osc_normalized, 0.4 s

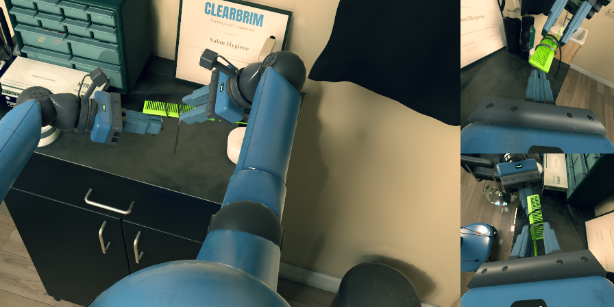R 693 -13 174, 4 73 -68, 95 19 26, 26. L 681 58 116, 41 -84 -34, -90 -44 1, 2. Camera 14 -237 935, 61 12 -78, 28 -96 6

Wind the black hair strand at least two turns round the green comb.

[0.000, 0.001, 0.000, 0.000, 0.000, 0.000, 0.99, -0.002, 0.000, 0.000, 0.000, 0.000, 0.000, 0.88]
